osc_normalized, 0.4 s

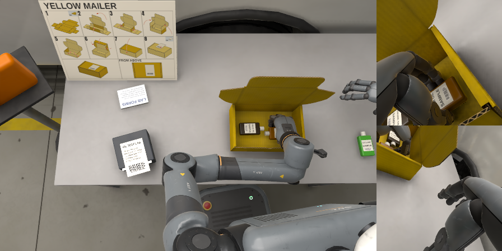R 406 -402 125, 12 1 -99, 63 77 8, 96, tips 17 -13 122, 29 106 123, 6 107 125, -18 107 121. L 371 -149 19, 0 1 -100, -98 18 0, 42, tips 16 -15 124, 26 -74 125, 6 -74 125, -15 -74 121. Base. Camera 198 229 1014, 25 -5 -97, -17 -99 1

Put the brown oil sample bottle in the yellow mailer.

[0.000, 0.000, 0.000, 0.000, 0.000, 0.000, -1.00, 0.000, 0.000, 0.000, 0.000, 0.000, 0.000, 0.000, 0.000, 0.000, 0.000, 0.000, 0.000, 0.000, 0.002, -0.004, 0.000, 0.000, 0.000, -0.18, 0.001, 0.061, 0.000, 0.007, -0.060, -0.002, 0.000, -0.060, -0.001, -0.007, -0.054, 0.000, 0.000, 0.000, 0.000]
